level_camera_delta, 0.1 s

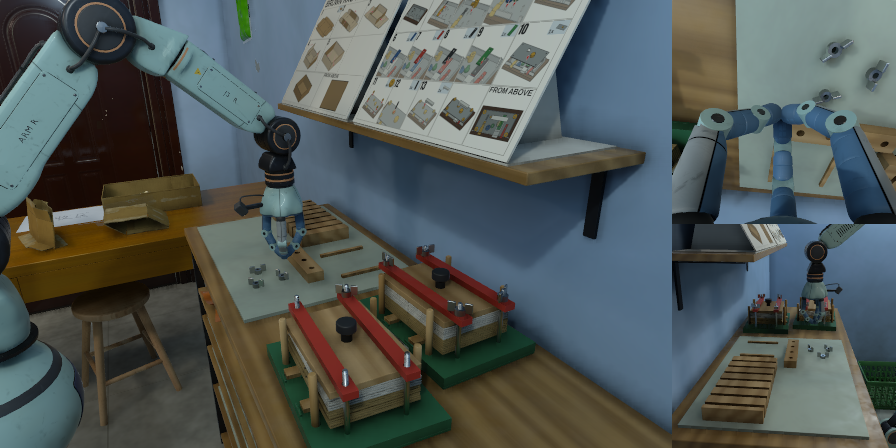R -126 408 938, -1 100 -2, -5 2 100, 0, tips 0 -11 143, 6 2 142, -6 2 142. Base. Camera 513, -1 35 94, 100 4 0

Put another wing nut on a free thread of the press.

R471512541501487500509t500496503i505504503m495504503 B500500500
